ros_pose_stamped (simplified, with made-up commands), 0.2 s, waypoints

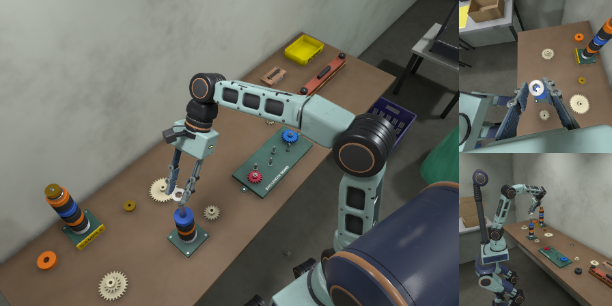R 408 255 301, -23 50 -83, 91 42 1, 36. Base. Camera -35 397 1071, 49 -33 -80, -55 -84 1
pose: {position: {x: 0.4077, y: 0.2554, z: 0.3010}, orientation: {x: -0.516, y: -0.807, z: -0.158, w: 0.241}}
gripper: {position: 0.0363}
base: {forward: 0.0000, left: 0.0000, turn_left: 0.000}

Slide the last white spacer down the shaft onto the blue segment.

pose: {position: {x: 0.4087, y: 0.2554, z: 0.2934}, orientation: {x: -0.517, y: -0.807, z: -0.154, w: 0.239}}
gripper: {position: 0.0257}
base: {forward: 0.0000, left: 0.0001, turn_left: 0.000}
